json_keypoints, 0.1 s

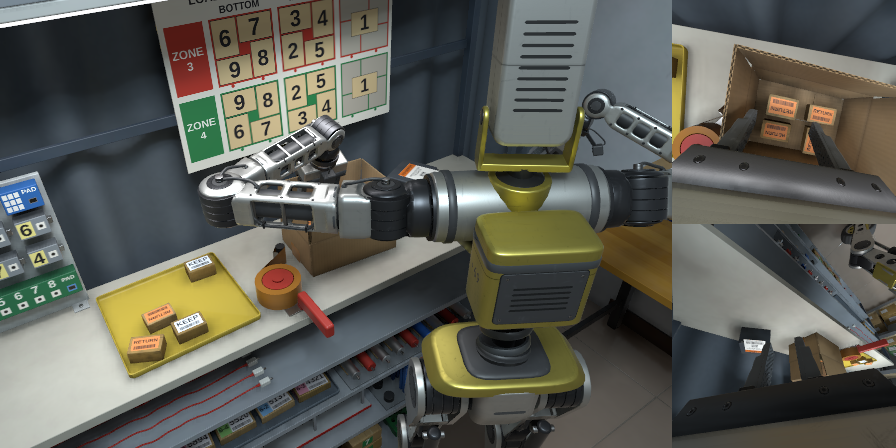R 421 -177 212, 19 55 -81, -98 17 -11, 30. L 392 347 172, 31 15 -94, 43 -90 0, 73. Base. Camera -729 325 890, 81 -2 -59, -4 -100 -3
{"right": {"points": [398.2, -243.8, 309.4, 445.0, -181.6, 214.7, 396.1, -173.1, 209.3]}, "left": {"points": [354.5, 329.4, 284.8, 411.8, 304.9, 172.2, 372.0, 389.0, 172.1]}, "base": [0.0, 0.0, 0.000]}

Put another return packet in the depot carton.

{"right": {"points": [398.2, -243.7, 309.4, 445.1, -181.5, 214.8, 396.1, -173.1, 209.3]}, "left": {"points": [341.1, 341.5, 333.7, 397.9, 318.6, 220.8, 355.8, 399.9, 220.2]}}
